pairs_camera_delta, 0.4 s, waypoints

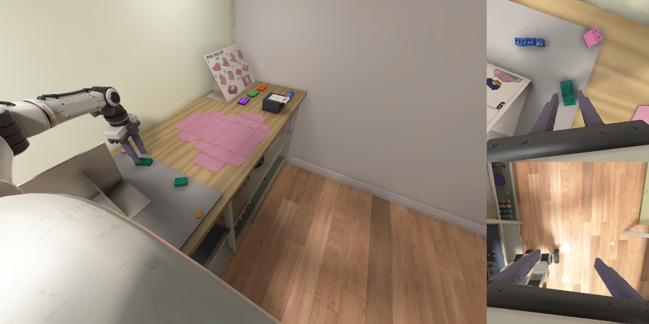R 443 203 160, 0 70 72, 77 46 -44, 128. L -440 -27 730, 0 70 72, 7 -72 69, 44. Base. Head 30 46. Camera 563, 0 -70 -72

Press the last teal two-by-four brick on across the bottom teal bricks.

L: position x=+1 y=+20 z=+20 | head pan=-0.1 tilt=+0.0
